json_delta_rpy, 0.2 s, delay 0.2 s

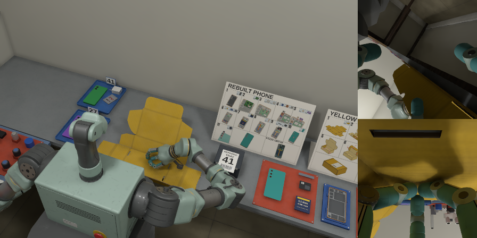R 466 4 816, 0 71 -70, -87 34 35, 6, tips 0 -9 142, 7 6 144, -13 7 146. L 281 128 792, 13 -88 -45, 35 47 -81, 96, tips 0 57 146, 48 -28 146, -48 -28 146. Base. Camera -510 -423 2151, 68 21 -71, 35 -93 6

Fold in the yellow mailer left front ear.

{"right": {"grip": 0.10}, "left": {"position": {"x": -1.4, "y": 13.5, "z": 6.6}, "rotation": {"roll": 5.7, "pitch": 4.4, "yaw": 2.4}, "grip": 0.58, "thumb": {"thumb_x": 0.0, "thumb_y": -0.2, "thumb_z": 0.0}, "index": {"index_x": 2.1, "index_y": -0.9, "index_z": 0.0}, "middle": {"middle_x": -1.7, "middle_y": -0.6, "middle_z": 0.0}}}
